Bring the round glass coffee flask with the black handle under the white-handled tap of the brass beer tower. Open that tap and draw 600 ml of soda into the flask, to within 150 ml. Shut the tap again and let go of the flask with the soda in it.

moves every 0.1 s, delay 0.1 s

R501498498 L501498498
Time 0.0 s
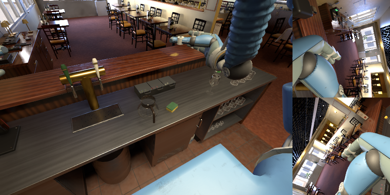C541 R542556424423501564564511576153t526483696i537667699m507668700r478668694e545459328 L367551355538489592584462461154t526517696i537333699m507332700r478331694e340485203

R500503498499500499500
R499509498498500497500
R497520498497499495500
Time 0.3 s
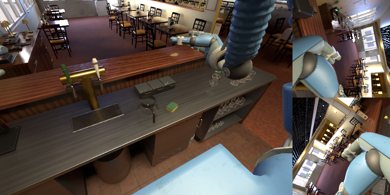C541 R542556424423502564564511576153t526483696i537667699m507668700r478668694e545459329 L367551355538489592584462461154t526517696i537333699m507332700r478331694e340484203

R495530498496499493500e483517517
R492540498494499490500e477523520
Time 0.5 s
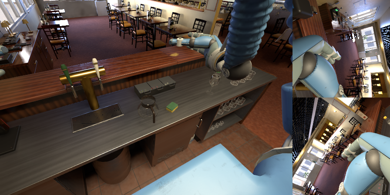C541 R541559424423504564564510576153t526483696i537667699m507668700r478668694e544460329 L367551355538489592584462461154t526517696i537333699m507332700r478331694e340484204

R491549497493499488500e471527522
R489555497492498486500e468530522 L500499499
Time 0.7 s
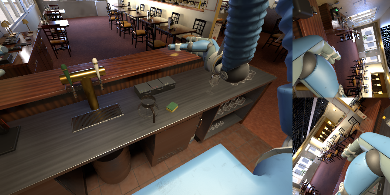C541 R540565423423510563564509576153t526483696i537667699m507668700r478668694e541463333 L367551355538489592584462461154t526517696i537333699m507332700r478331694e340484204

R489559496491498486500e466532522
R489560496490498485500e465533519
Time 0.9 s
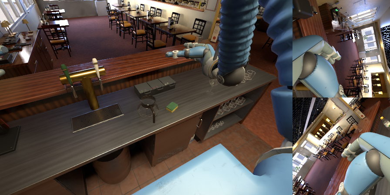C541 R538574423424518562564508577153t526483696i537667699m507668700r478668694e537468336 L367551355537489592584462461154t526517696i537333699m507332700r478331694e340484203

R488561496490499485500e463533517
R488561496490499485500e461534514
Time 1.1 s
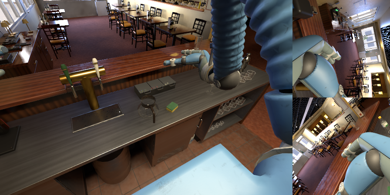C541 R537585423425527560563506577153t526483696i537667699m507668700r478668694e532473340 L367551355537489592584462461154t526517696i537333699m507332700r478331694e340484203

R488561497490499485500e460535511
R487561497490499484500e459536508
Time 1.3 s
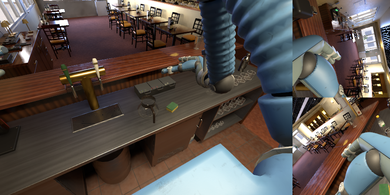C541 R535596422427536558563505577153t526483696i537667698m507668700r478668694e527479342 L367551355537489592584462461154t526517696i537333699m507332700r478331694e340485203

R487561497490498484500e459537506
R487561498491499485500e459538504
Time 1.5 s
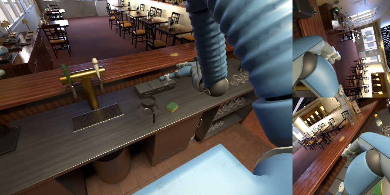C541 R533606422429545555563504578153t526483696i537667698m507668700r478668694e521484344 L367552355537489592584462461154t526517696i537333699m507332700r478331694e340484203

R486561499491499486500e460540503
R484561502492499487500e461541502
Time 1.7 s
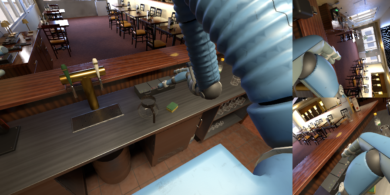C541 R531617421433554551562503578153t526483696i537667698m507668700r478668694e515490345 L367552355537489592584462461154t526517696i537333699m507332700r478331694e340485203

R483559505493499489500e464542502
R482555507495500491500e469542502
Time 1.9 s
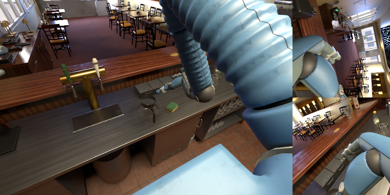C541 R529628421437560548562502579153t526483696i537667698m507668700r478668694e509497346 L367551355537489592584462461154t526517696i537333699m507332700r478331694e340484203

R482551509496500493500e475540503 L502498499
R482545510497500495500e478537502
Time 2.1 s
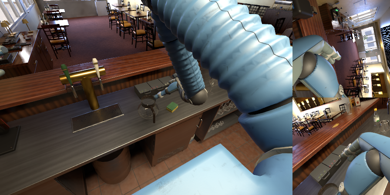C541 R525640423440566545561501579153t526483696i537667698m507668700r478668694e503507348 L367551355537489592584462461154t526517696i537333699m507332700r478331694e341484203

R484539510e482534502
R486533510499501498500e488530503
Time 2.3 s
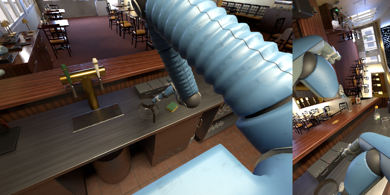C541 R523646424441568544561501580153t526483696i537667698m507668700r478668694e502510348 L367551355537489592584462461154t526517696i537333699m507332700r478331694e341484203

R487528509e490526502
R490519507
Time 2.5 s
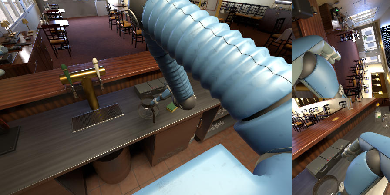C541 R520652426442569544561501580153t526483696i537667698m507668700r478668694e500515348 L368551355538489592584462461154t526517696i537333699m507332700r478331694e341484203

R495510504
hold
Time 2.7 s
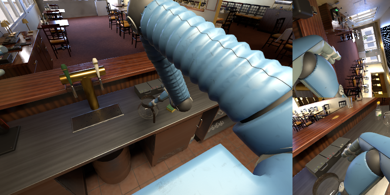C541 R518656427442569544561501579153t526483696i537667698m507668700r478668694e498519349 L368551355537489592584462461154t526517696i537333699m507332700r478331694e341484203

hold
R502499500
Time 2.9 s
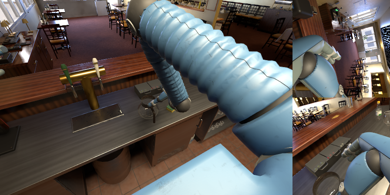C541 R517657428443569544561500579153t526483696i537667698m507668700r478668694e498519349 L368551355538489592584462461154t526517696i537333699m507332700r478331694e341484203

hold
R501500501t500505501i500496501m500495500r500495500
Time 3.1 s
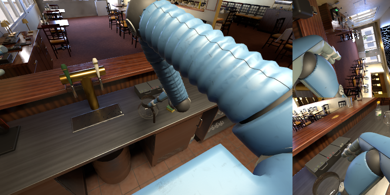C541 R517657428443569544561500579153t526483696i537667698m507668700r478668694e498519349 L368551355538489592584462461154t526517696i537333699m507332700r478331694e341484203

R497505504t500511502i500489501m500488500r500488500
R492512508i500491501m500488500r500488500
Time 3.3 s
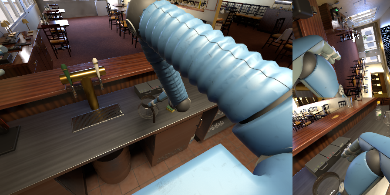C541 R517657428443569544561500579152t527486697i537664699m507665700r478665694e498519349 L367551355538489592584462461154t526517696i537333699m507332700r478331694e341484203

R484521514t500506500m500495500r500495500
R479528518500500499500t500504500i500497500m500496500r500497500
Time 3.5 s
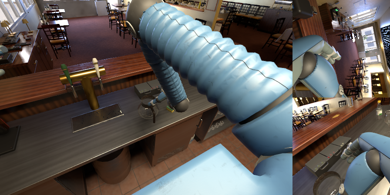C541 R515661430443569544561501579136t527494698i537657700m507656700r478656694e498522349 L367551355538489592584462461154t526517696i537333699m507332700r478331694e341484203

R476531521t500506501i500496501m500498500
R475532521t500501500i500498500m500498500e498530505
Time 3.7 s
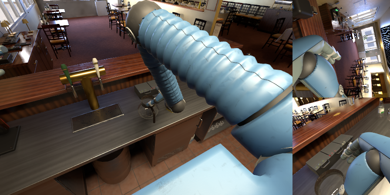C541 R512664433443569544561500579133t527496698i537655700m507655700r478655694e497524350 L367551355537489592584462461154t526517696i537333699m507332700r478331694e341484203

R477529519t500506500i500498500m500499500e504526508
R481525517t500511501i500495501m500497500e504525507
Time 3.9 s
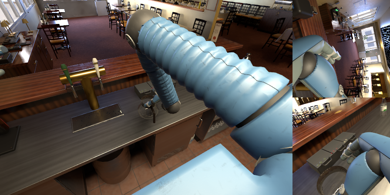C541 R506671437443570543561500579128t527499698i537653700m507654700r478655694e497531351 L368551355538489592584462461154t526517696i537333699m507332700r478331694e341484203

R485521513t499500500i500501500m500499500e501522504
R488516510t500493499i500502499m500501500
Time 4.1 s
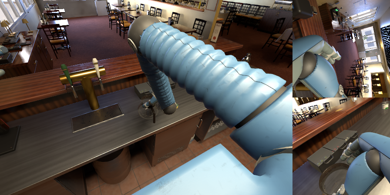C541 R504675439443570544561500579120t527505699i537650701m507652700r478655694e498533351 L368551355538489592584462461154t526517696i537333699m507332700r478331694e341484203

R492509506
Rm500501500
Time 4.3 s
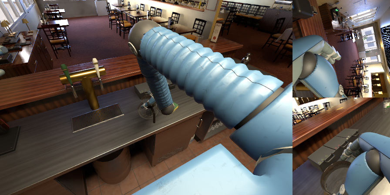C541 R502678441443570544561500579130t526497698i537653700m507653700r478655694e498536352 L368551355538489592584462461154t526517696i537333699m507332700r478331694e341484203

Rt500499500
hold
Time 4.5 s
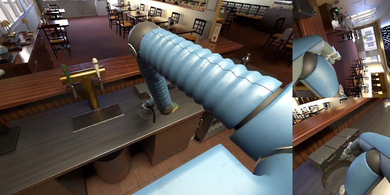C541 R501678441443570544561500579131t527496698i537653700m507653700r478655694e497537352 L368551355538489592584462461154t526517696i537333699m507332700r478331694e341484203

hold
hold
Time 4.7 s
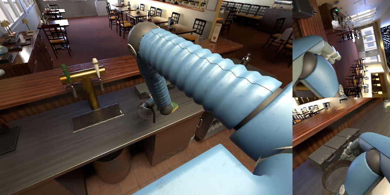C541 R501678441443570544561500579131t526496698i537653700m507653700r478655694e497537352 L368551355538489592584462461154t526517696i537333699m507332700r478331694e341484203

hold
hold
R503498499
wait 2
